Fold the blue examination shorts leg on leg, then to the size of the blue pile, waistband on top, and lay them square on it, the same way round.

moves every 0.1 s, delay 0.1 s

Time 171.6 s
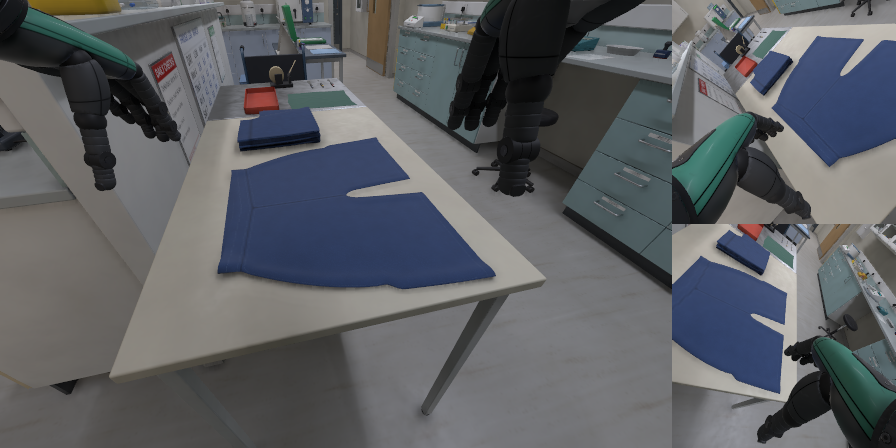C539 R529524306499600500507500600096t515488623i521606624m504606625r487607622l472604602e605504259 L444535324500600500494500400096t515512623i521394624m504394625r487393622l472396602e379530260 E504526

hold
B500496505
B501484519
B503469538
B505457553
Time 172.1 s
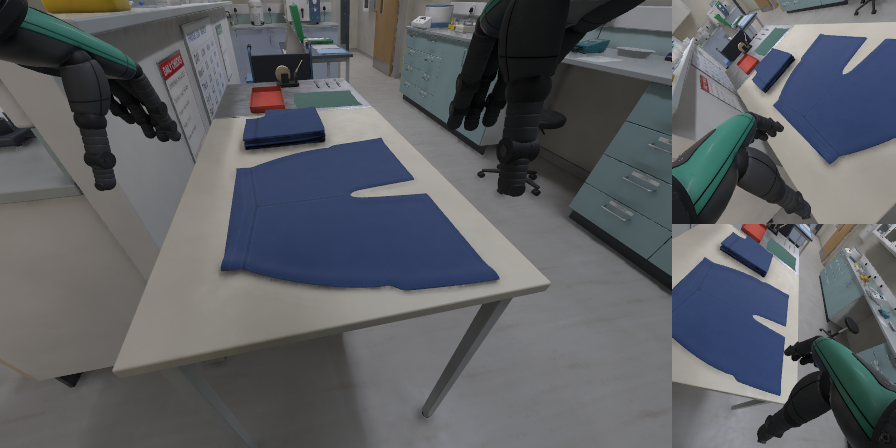C539 R529524306500600500506500600096t515488623i521606624m504606625r487607622l472604602e606504257 L444535324501600500494500400096t515512623i521394624m504394625r487393622l472396602e380530262 E504526

B507449562
B507446565
B506450561
B505460550
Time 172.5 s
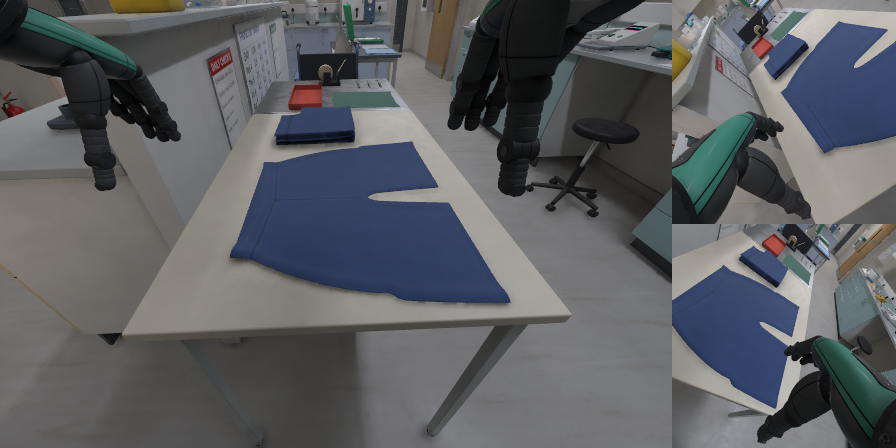C539 R529524306499600500507500600096t515488623i521606624m504606625r487607622l472604602e603504256 L444534324500600500494500400096t515512623i521394624m504394625r487393622l472396602e377530263 E504526

L497500500 B503472535
B501487517
hold
hold
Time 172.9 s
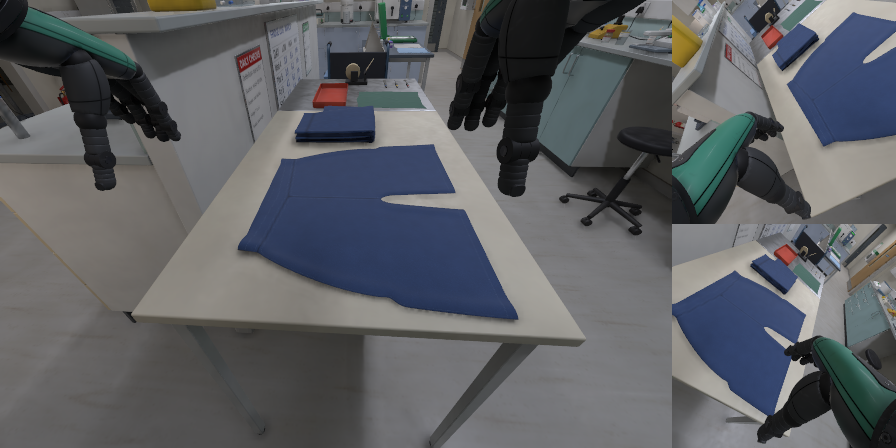C539 R529525306499600500507500600096t515488623i521606624m504606625r487607622l472604602e604504259 L443534324500600500494500400096t515512623i521394624m504394625r487393622l472396602e378530260 E504526

hold
hold
hold
hold
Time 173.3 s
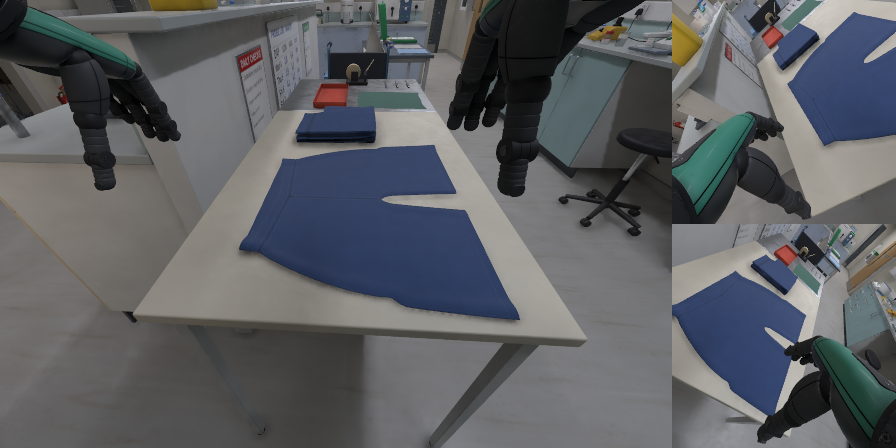C539 R529525306499600500507500600096t515488623i521606624m504606625r487607622l472604602e605504259 L443534324500600500494500400096t515512623i521394624m504394625r487393622l472396602e379530260 E504526

hold
E500502
E497519
E492546
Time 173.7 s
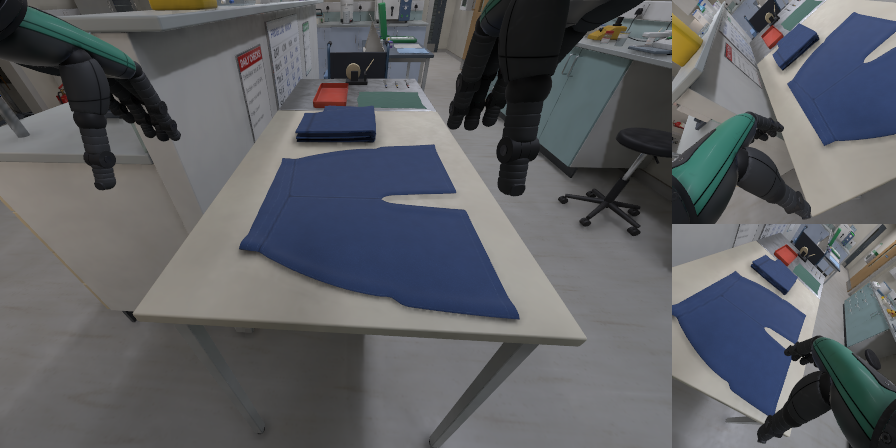C539 R529524306499600500507500600096t515488623i521606624m504606625r487607622l472604602e605504259 L444534324500600500494500400096t515512623i521394624m504394625r487393622l472396602e379530260 E504526

E488574
E486587
E488577
E492550
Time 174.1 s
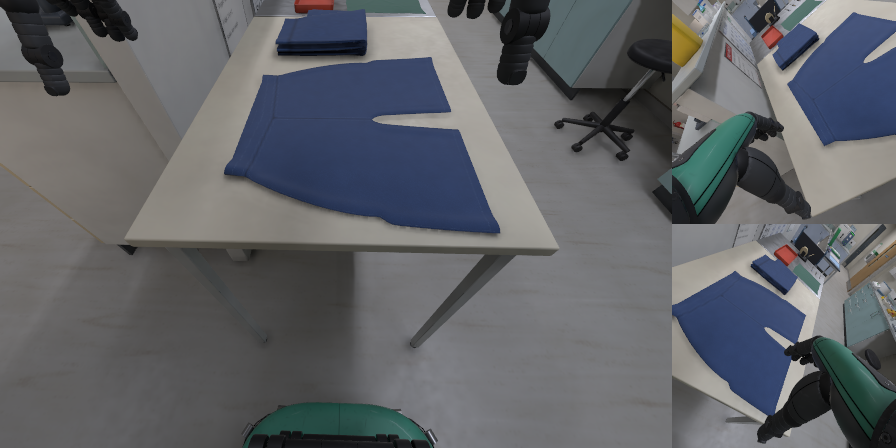C556 R525519310499600500503500600096t515488623i521606624m504606625r487607622l472604602e604499266 L440529324500600500498500400096t515512623i521394624m504394625r487393622l472396602e378525258 E501543

hold
hold
hold
hold
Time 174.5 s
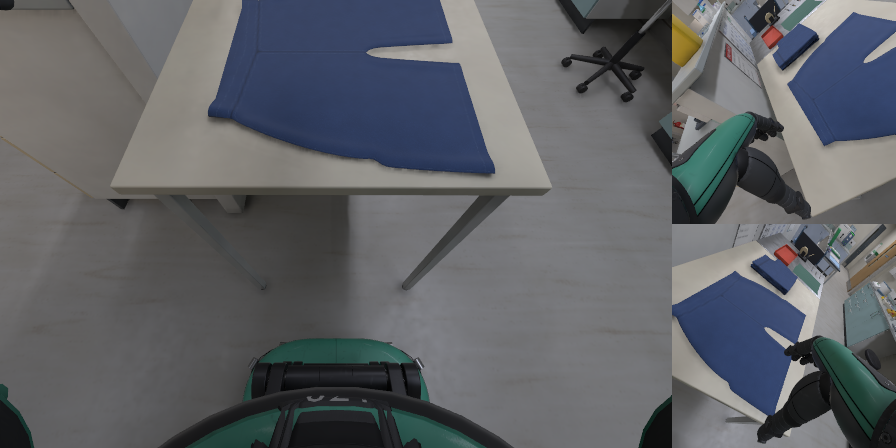C563 R524517313499600500501500600096t515488623i521606624m504606625r487607622l472604602e603497270 L438527325500600500500500400096t515512623i521394624m504394625r487393622l472396602e377523258 E500550

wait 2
R503505501t500501500i500499500r500499500l500499500 L502504502t500499500i500501500r500502500l500501501
R506511502t500507502i500496501m500498500r500497500l500498501 L504509504t500493502i500504501m500502500r500504500l500502501
R509517503t500502501i500499501r500498500l500499501 L506514506t500498501i500501501r500502500l500501501
R510519503t500509502i500494501r500495500l500497502 L507516508t500491502i500506501r500504500l500503502
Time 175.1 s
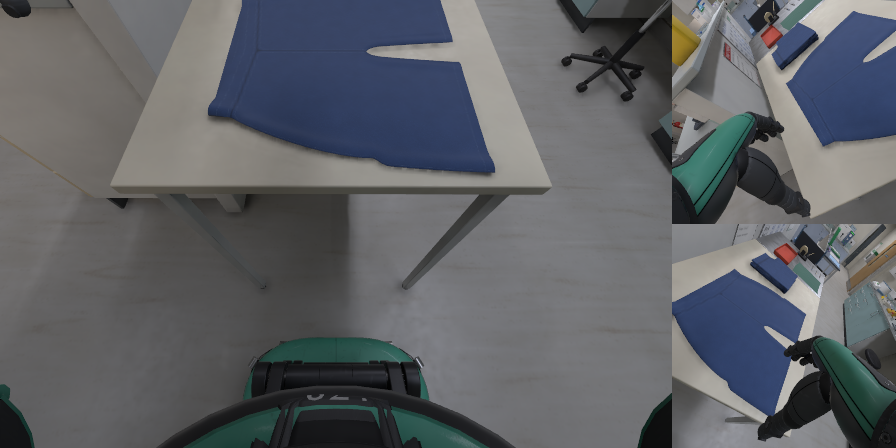C563 R525520313499600501501499600096t515491624i521603625m504605625r488605622l472603603e604498269 L439530326500600500500500400096t515509624i521397625m504395625r488396622l472397603e377523258 E500550

R512522503t500515502i500491502m500497500 L508518509t500485502i500509502m500503500
R513524503t500504500i500496500m500495500r500496500l500498501 L509519510t500496500i500504500m500505500r500505500l500502501
R514527504i500503498m500495500r500497500l500497501 L510522510i500497498m500505500r500504500l500503501
R514528505i500504498m500495500r500495500l500496502 L511523511i500496498m500505500r500505500l500503501
